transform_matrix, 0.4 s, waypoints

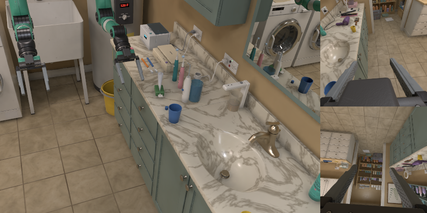R 534 -200 324, 84 0 -54, 0 100 0, 80. L 535 200 295, 84 0 -54, 0 -100 0, 80. Base. Camera 1620 -183 1070, -70 34 -62, 39 92 7
right matrix: -0.541 0.000 0.841 0.534 0.000 1.000 0.000 -0.200 -0.841 0.000 -0.541 0.324; gripper: 0.080
left matrix: 0.540 0.000 0.842 0.535 0.000 -1.000 0.000 0.200 0.842 0.000 -0.540 0.295; gripper: 0.080
base: 0.000 0.000 0.000

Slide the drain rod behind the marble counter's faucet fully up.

right matrix: -0.540 0.001 0.841 0.534 0.000 1.000 -0.001 -0.200 -0.841 0.000 -0.540 0.324
left matrix: 0.540 0.000 0.842 0.534 0.000 -1.000 0.000 0.200 0.842 0.000 -0.540 0.295
base: 0.022 0.012 0.008
